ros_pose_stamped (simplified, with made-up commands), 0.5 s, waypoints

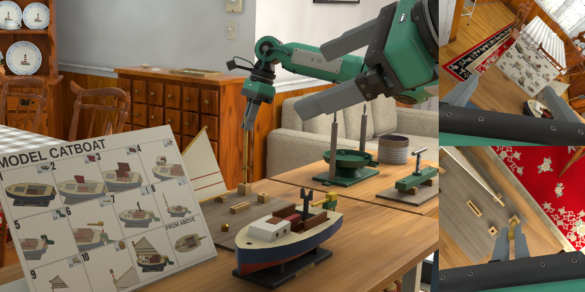R 680 -638 204, 25 15 -96, 50 -86 0, 9. L 466 317 450, 83 -36 -43, -17 -89 42, 110. Camera 450 995 527, 18 -96 -23, -98 -19 2
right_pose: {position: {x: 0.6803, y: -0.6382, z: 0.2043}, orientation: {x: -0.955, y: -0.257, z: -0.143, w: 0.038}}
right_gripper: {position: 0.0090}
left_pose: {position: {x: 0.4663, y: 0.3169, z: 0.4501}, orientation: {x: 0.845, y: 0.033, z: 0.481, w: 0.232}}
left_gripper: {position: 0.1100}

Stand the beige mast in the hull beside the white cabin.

right_pose: {position: {x: 0.6802, y: -0.6315, z: 0.2527}, orientation: {x: -0.955, y: -0.257, z: -0.144, w: 0.038}}
right_gripper: {position: 0.0003}
left_pose: {position: {x: 0.4664, y: 0.3167, z: 0.4501}, orientation: {x: 0.844, y: 0.033, z: 0.481, w: 0.233}}
